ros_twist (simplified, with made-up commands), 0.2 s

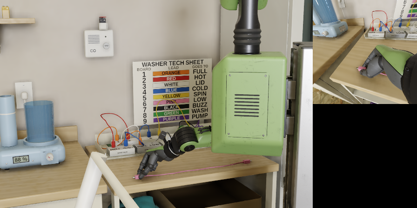R 416 -326 14, 52 34 -79, 55 -84 0, 1, tips 16 34 125, 16 57 126, 6 44 66, -10 41 58. Base. Camera 28 1054 542, 23 -96 -19, -97 -23 -1

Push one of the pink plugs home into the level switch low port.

twist: {linear: {x: 0.000, y: 0.000, z: 0.058}, angular: {x: 0.00, y: 0.00, z: 0.00}}
gripper: {position: 0.000}
thumb: {thumb_x: 0.000, thumb_y: 0.000, thumb_z: 0.000}
index: {index_x: 0.000, index_y: 0.000, index_z: 0.000}
middle: {middle_x: 0.000, middle_y: 0.000, middle_z: -0.006}
ring: {ring_x: 0.000, ring_y: 0.000, ring_z: 0.000}
cmd_vel: {linear: {x: 0.000, y: 0.000}, angular: {z: 0.00}}
